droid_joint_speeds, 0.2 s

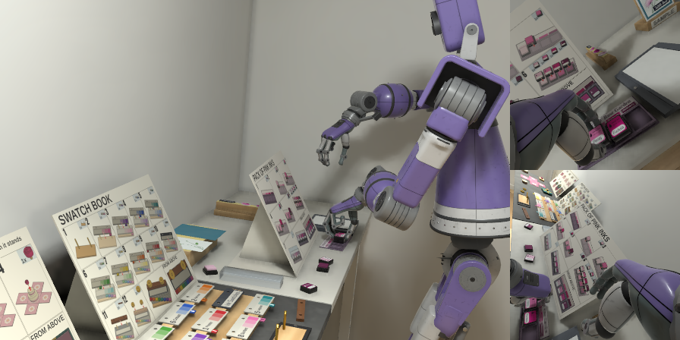R joints 47 80 -48 125 80 -50 -3, 369 -240 244, 0 0 -100, 71 70 0, 42, tips 16 19 124, 24 75 125, 6 76 125, -10 40 66. L joints 30 -2 -75 91 -16 -87 74, 307 -142 33, 0 0 -100, -100 3 0, 27, tips 15 -27 123, 24 -69 125, 6 -69 124, -10 -43 56. Torso joints 533. Base. Camera 19 1800 625, 28 -94 -21, -95 -30 8

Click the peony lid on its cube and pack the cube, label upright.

[0.00, 0.00, 0.00, 0.00, 0.00, 0.00, 0.00, 0.56, 0.000, 0.000, 0.000, 0.000, 0.000, 0.000, 0.000, 0.000, 0.000, 0.000, 0.000, 0.000, -0.01, 0.00, -0.01, -0.08, -0.02, 0.08, 0.03, 0.87, 0.000, 0.000, 0.000, 0.000, 0.000, 0.000, 0.000, 0.000, 0.000, 0.000, 0.000, 0.000, 0.000, 0.000, 0.000, 0.00]
